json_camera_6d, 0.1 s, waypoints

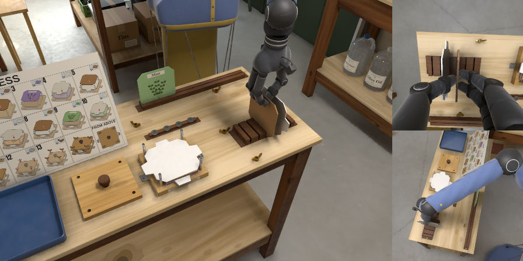R 211 -103 991, 0 71 70, -90 31 -31, 0, tips 0 -12 176, 15 10 178, -15 11 178. Base. Camera 1626, 0 -71 -70
{"arm": {"position": [0.211, -0.103, 0.991], "rotation": [0.439, 0.632, -0.639, -0.898, 0.309, -0.312], "gripper": 0.000, "thumb": [0.000, -0.012, 0.176], "index": [0.015, 0.010, 0.178], "middle": [-0.015, 0.011, 0.178]}, "base": [0.000, 0.000, 0.000]}

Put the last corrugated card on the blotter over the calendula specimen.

{"arm": {"position": [0.205, -0.123, 0.968], "rotation": [0.438, 0.631, -0.640, -0.899, 0.307, -0.312], "gripper": 0.000, "thumb": [0.000, 0.001, 0.170], "index": [0.015, 0.001, 0.173], "middle": [-0.015, 0.000, 0.174]}, "base": [0.000, 0.001, 0.000]}
